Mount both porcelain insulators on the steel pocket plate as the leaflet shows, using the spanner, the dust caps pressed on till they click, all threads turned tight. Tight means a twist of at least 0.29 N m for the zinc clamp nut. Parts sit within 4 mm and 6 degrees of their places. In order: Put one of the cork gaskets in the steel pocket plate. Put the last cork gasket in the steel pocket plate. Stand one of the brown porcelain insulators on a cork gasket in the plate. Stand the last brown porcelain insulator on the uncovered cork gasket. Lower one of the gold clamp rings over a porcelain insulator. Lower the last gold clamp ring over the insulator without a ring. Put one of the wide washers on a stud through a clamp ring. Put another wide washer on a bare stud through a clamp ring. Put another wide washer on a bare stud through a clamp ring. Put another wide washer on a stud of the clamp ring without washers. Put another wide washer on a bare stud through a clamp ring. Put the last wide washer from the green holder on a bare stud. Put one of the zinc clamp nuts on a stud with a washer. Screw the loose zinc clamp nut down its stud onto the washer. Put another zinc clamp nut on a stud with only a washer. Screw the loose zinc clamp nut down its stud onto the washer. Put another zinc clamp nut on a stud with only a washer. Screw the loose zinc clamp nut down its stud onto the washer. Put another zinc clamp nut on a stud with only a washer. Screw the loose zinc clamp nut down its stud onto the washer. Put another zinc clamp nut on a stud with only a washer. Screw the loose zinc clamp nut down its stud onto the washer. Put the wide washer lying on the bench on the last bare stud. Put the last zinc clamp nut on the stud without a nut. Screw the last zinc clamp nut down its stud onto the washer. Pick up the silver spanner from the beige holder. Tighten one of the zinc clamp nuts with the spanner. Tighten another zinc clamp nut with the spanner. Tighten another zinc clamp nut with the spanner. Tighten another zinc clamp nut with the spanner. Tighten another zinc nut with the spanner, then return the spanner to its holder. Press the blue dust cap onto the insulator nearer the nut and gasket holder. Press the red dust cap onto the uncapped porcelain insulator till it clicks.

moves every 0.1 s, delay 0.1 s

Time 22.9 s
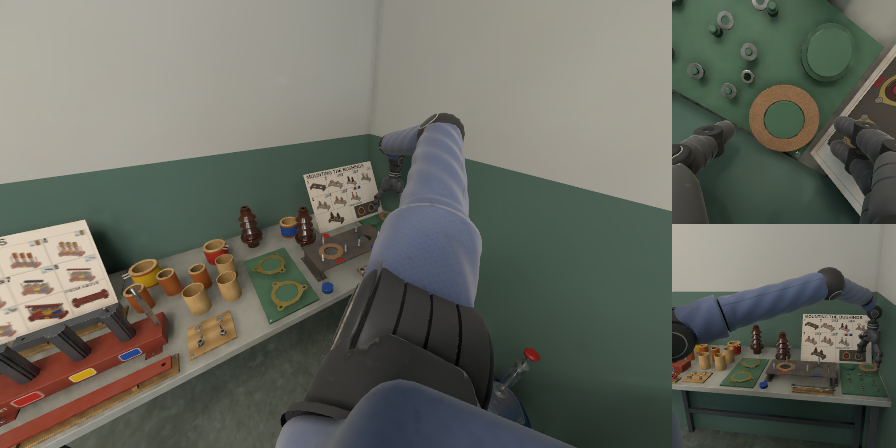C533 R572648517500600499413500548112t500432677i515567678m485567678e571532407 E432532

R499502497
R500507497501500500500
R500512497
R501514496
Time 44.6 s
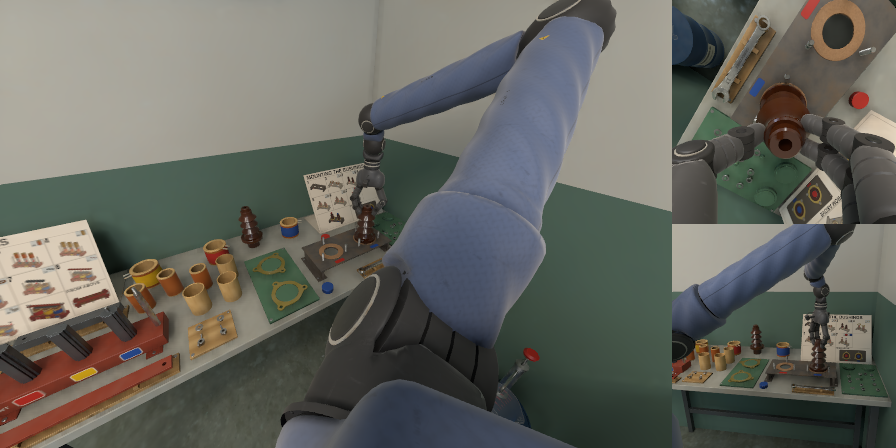C533 R532614453499600500410499543036t500469676i515528678m485527678e597486370 E432532

R500496498
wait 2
R500499498t500515495i500487496m500487496
Rt500501500i500499500m500499500
Rt500499500i500501500m500501500
Rt500498500i500502500m500502500
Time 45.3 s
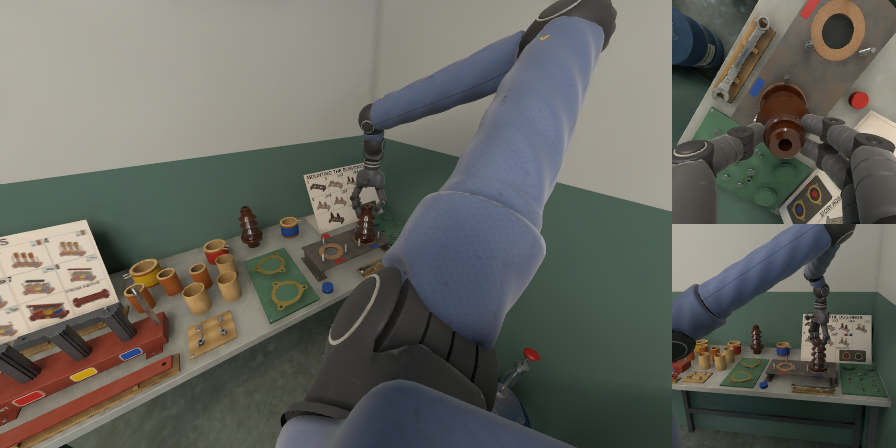C533 R532614453499600500410498543040t500467676i515530678m485529678e597486370 E432532

Rt500497500i500503500m500503500
Rt500493500i500508500m500509500
Rt500490500i500512499m500514499
R500498499t500493500i500509499m500510499
Ri500505500m500504500
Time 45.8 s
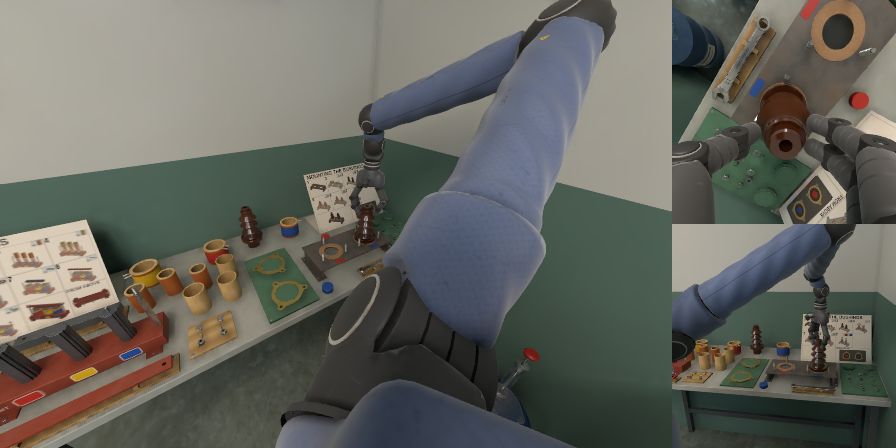C533 R532614453498600500410498543060t500458676i515540678m485541678e597486370 E432532

hold
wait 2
R500496499
R500492499
R500486499
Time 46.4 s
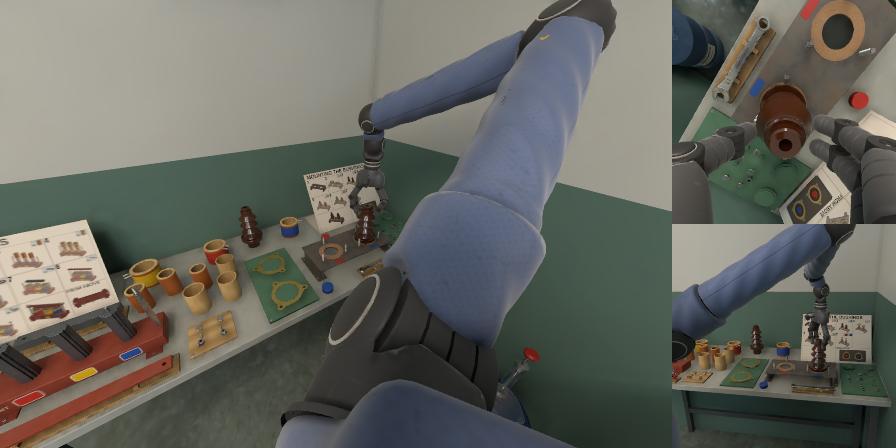C533 R532613453498600500410498543062t500457676i515542678m485541678e597485370 E432532

R500478498
R495474499
R484473499
R468477500
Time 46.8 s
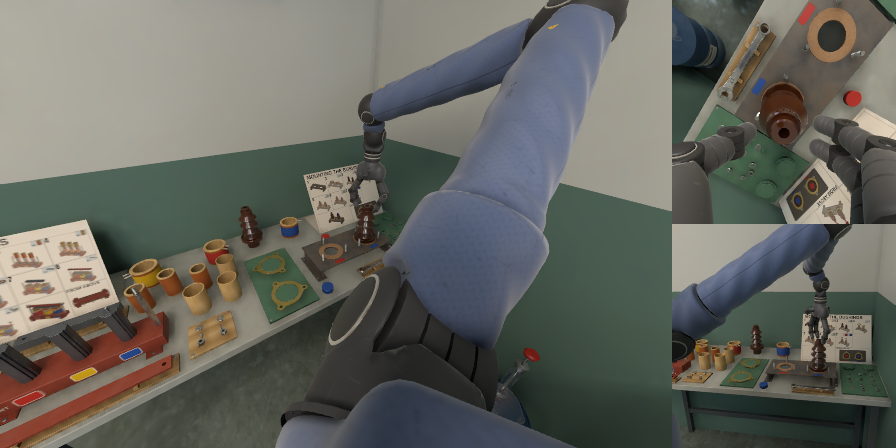C533 R530604453498600501410498543062t500457676i515542678m485541678e595481368 E432532

R449482502499500499500
R437487502
R433489503
R434489502500500500500e457504530
